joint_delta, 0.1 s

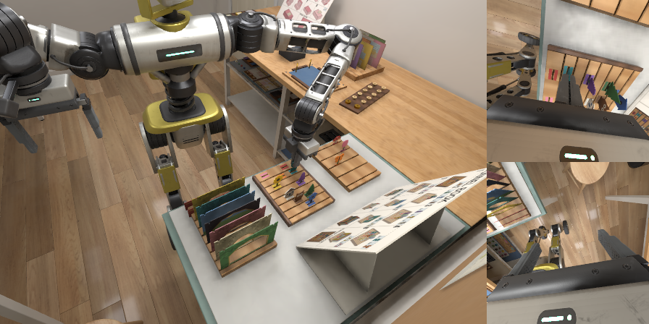R joints -6 119 29 126 -54 89 -135, 298 -286 340, 0 0 -100, 0 -100 0, 110. L joints 79 72 -102 125 74 -74 -27, 328 283 71, 0 0 -100, 99 13 0, 1. Torso joints 437. Base. Camera 795 -110 700, -62 27 -73, 38 92 2

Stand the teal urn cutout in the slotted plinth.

L495498498497496505501499 B500500500
